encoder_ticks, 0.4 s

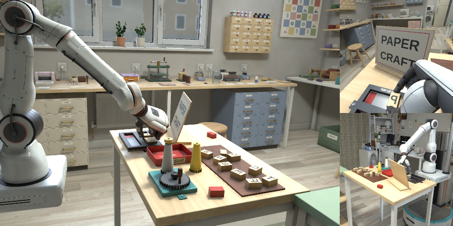R joints 8 -2 134 61 45 -68, 526 134 42, -9 59 -80, 99 9 -4, 20, tips 21 37 176, 21 94 177, 9 64 89, -14 61 80, -31 60 72. Torso joints 346. Camera 283 -1052 435, 26 93 -24, 96 -26 3
2134,2028,3570,2738,2556,1280,20,21,37,176,21,94,177,9,64,89,-14,61,80,-31,60,72,346

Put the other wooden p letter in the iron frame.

2141,2024,3582,2767,2558,1239,5,22,63,169,25,70,170,9,64,89,-15,61,79,-30,59,73,346
